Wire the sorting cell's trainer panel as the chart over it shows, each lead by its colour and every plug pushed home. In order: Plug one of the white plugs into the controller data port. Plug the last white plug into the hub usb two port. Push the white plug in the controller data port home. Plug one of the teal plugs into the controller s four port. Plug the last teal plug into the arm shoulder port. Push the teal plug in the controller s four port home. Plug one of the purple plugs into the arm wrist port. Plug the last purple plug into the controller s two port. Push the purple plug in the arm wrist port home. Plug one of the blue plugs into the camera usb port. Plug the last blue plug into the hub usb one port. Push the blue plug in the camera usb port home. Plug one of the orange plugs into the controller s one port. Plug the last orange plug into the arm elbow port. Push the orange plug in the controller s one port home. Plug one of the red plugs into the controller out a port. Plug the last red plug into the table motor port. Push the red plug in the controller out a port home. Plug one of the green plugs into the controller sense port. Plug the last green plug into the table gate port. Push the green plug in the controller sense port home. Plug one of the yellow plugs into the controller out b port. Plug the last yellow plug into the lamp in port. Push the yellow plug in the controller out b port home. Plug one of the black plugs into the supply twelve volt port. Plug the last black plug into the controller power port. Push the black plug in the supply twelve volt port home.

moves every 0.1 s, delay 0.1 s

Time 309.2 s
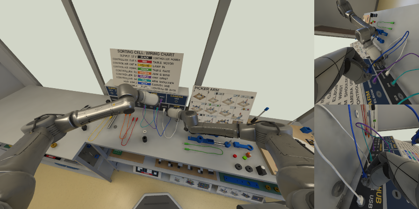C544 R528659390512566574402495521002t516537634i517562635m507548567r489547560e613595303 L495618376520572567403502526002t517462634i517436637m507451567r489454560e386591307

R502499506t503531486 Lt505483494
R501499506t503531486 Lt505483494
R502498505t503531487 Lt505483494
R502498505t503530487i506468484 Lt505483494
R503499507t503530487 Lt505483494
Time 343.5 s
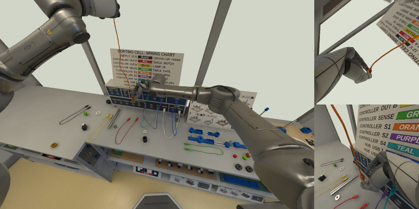C544 R456621397440576475463501593017t515527634i516574636m507547581r489543572e568573332 L450507402487508599401501487000t517460634i517439636m507451567r488453560e372546306

hold
hold
hold
hold
hold
hold
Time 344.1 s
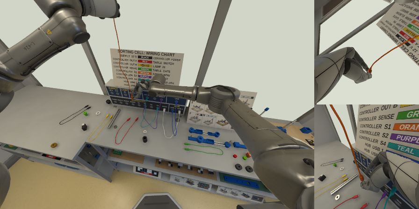C544 R456621397441577475463501593017t515527634i516574636m507547581r489543572e568573332 L450507402487508599401501487000t517460634i517439636m507451567r488453560e372546306

hold
hold
hold
R502497497501499500500
R502496496501497500500
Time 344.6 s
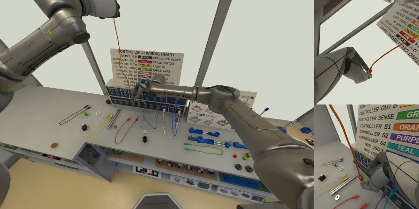C544 R456621397441577475463501593017t515527634i516574636m507547581r489543572e568573332 L450507402487508599401501487000t517460634i517439636m507451567r488453560e372546306

R502495496501497501500
R502496496500497501500
R502497496500498500500
hold
hold
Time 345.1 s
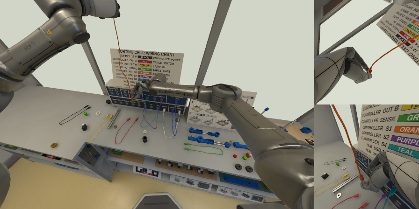C544 R457619396441577473458500591017t515527634i516574636m507547581r489543572e569572333 L450507402487508599401501487000t517460634i517439636m507451567r488453560e372546306

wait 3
R501498498
hold
hold
R501499498
hold
R500499497t500502500i500497500
R498499494500498500500t501505500i500494500
R496499492500496500500i501494500e494494502
R496499492500496500500t501504500i501493500
